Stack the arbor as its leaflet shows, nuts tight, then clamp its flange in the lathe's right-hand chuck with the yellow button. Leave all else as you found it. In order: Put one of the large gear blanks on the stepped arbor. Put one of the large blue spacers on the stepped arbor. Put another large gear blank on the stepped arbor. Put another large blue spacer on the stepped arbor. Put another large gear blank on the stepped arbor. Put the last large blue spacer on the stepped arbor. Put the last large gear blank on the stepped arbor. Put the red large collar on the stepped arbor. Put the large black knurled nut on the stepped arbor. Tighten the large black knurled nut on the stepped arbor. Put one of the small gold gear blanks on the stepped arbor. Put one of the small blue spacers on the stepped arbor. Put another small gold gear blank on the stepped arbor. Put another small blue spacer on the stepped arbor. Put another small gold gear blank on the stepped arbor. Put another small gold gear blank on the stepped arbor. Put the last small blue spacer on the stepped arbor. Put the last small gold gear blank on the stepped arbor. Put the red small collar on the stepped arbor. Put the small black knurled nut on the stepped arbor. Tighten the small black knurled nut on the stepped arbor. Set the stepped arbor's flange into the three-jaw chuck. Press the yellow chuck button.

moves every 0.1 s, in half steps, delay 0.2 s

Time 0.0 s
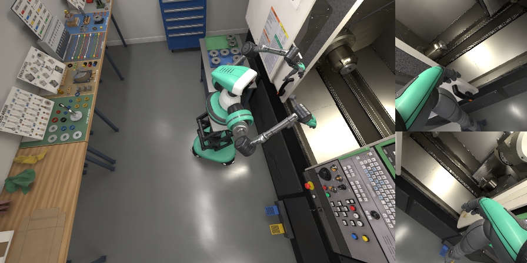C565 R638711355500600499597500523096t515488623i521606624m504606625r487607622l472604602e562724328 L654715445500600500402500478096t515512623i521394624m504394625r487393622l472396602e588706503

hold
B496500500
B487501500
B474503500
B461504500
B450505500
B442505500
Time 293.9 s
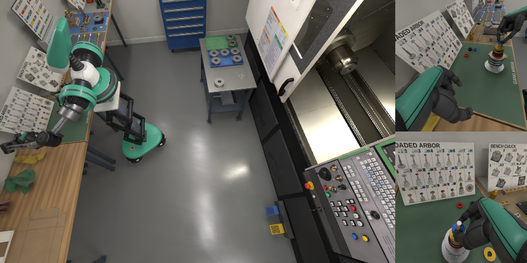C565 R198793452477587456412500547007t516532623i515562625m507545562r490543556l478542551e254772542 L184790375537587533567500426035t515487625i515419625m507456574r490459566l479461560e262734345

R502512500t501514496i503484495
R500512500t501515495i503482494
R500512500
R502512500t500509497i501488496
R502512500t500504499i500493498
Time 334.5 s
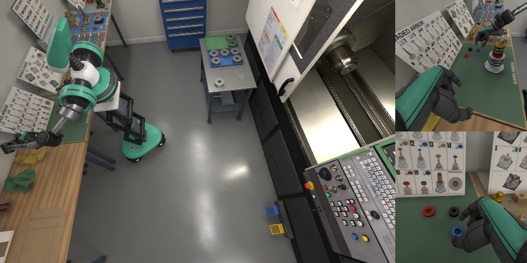C565 R165827488484587453405500532023t515521625i515573626m506543573r490540566l478539560e255760559 L184790375537587533567500426035t515487625i515419625m507456574r490459566l479461560e262734345

R500496502498456500500
R500498502500464500500
R495498507502472502500
R497498508502480500500
R500498502500490500500
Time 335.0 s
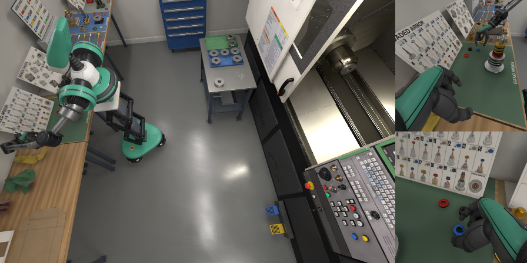C565 R166826488507586450401501488023t515521625i515573626m506543573r490540566l478539560e244744562 L184790375537587533567500426035t515487625i515419625m507456574r490459566l479461560e262734345

hold
hold
hold
R494510497
R489520495
R485532494
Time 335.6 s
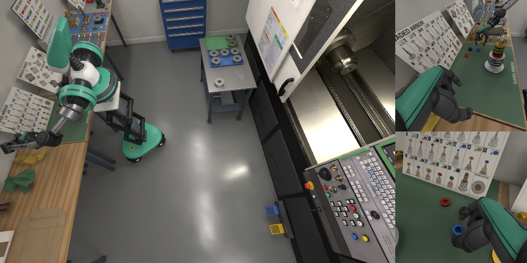C565 R166826489511587451402500479023t515521625i515573626m506543573r490540566l478539560e241740561 L184790375537587533567500426035t515487625i515419625m507456574r490459566l479461560e262734345

R487538494
R492536497
R498528500
R500514500
hold
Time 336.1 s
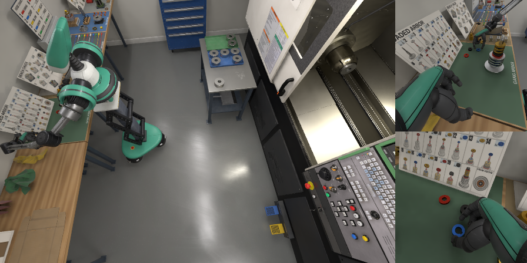C565 R163834488512586451402501478023t515521625i515573626m506543573r490540566l478539560e240747556 L184790375537587533567500426035t515487625i515419625m507456574r490459566l479461560e262734345

hold
R500500500
Rt500503500i500496500
Rt500505500i500494500
Rt500505500i500494500
Rt500505500i500493500
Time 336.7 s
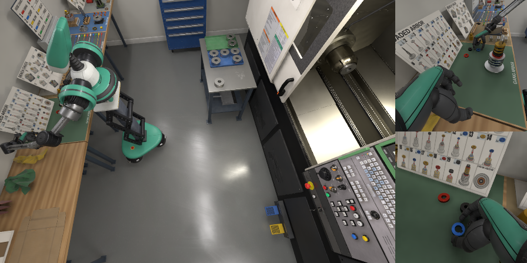C565 R163836488511586451402500478023t515521625i515573626m506543573r490540566l478539560e240749555 L184790375537587533567500426035t515487625i515419625m507456574r490459566l479461560e262734345

Rt500505500i500493500
Rt500504499i500495499
Rt501509498i501490497m500500498r500500498l501500498
Rt501507498i501493497r500500497
Rt500509498i501491498m501500497l501500497
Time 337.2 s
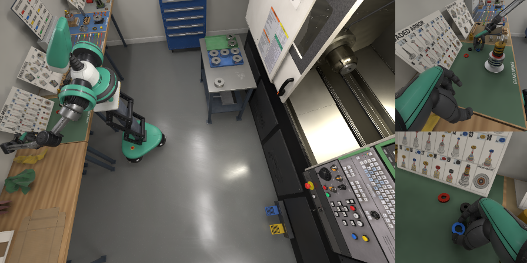C565 R163835487511586451402500479014t515526625i515567626m506543574r490540566l478539560e240749555 L184790375537587533567500426035t515487625i515419625m507456574r490459566l479461560e262734345

Ri501494499m500500498r500501497
Rt500506499i501493499m500500497l500501498
Rt500508498i501492498r500501498
Rt500509497i501491497m500501498r500501498l500501498
R502500500
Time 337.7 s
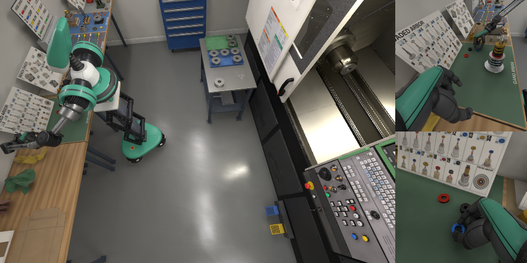C565 R163835487511586451402500479007t516531624i516561625m506543570r490541562l479539556e240749555 L184790375537587533567500426035t515487625i515419625m507456574r490459566l479461560e262734345

R502486500t500511497i501489496m500501498r500501498l500501498
R502468498t500513497i501488496m500500498r500500498
R507452493500504500500t501512497i502489496m500500497r500501497l500501498
R518450488500506500500t500507498i501494498m500500497l500501498
R524448485498508500500t500508498i501493498r500501498
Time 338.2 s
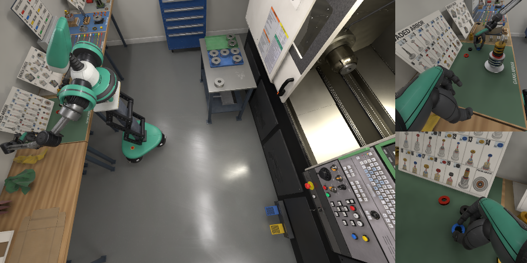C565 R163831487511587451402500479007t515530624i516561625m506544567r490542559l478541554e240746556 L184790375537587533567500426035t515487625i515419625m507456574r490459566l479461560e262734345

R535448476498514498500t501510497i501491497m500501498r500501498l500500499
R544444471500520498500t501512496i502489496l500500499
R548440468500526500500t501515495i502486495
R557430463500530500500t502517495i503484494m500500499
R564424456500532500500t502518494
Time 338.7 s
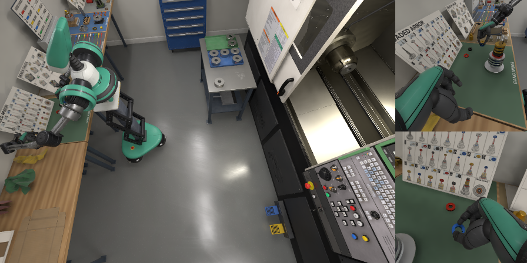C565 R171818482505587450400501492007t515531624i516561625m506545563r490543556l478542551e246743564 L184790375537587533567500426035t515487625i515419625m507456574r490459566l479461560e262734345

R566420454500534500500
R568420452500534500500i502483493
R569420450500534500500e488518480
R569422450500534500500e476526467
R564426454500532498500e468532454
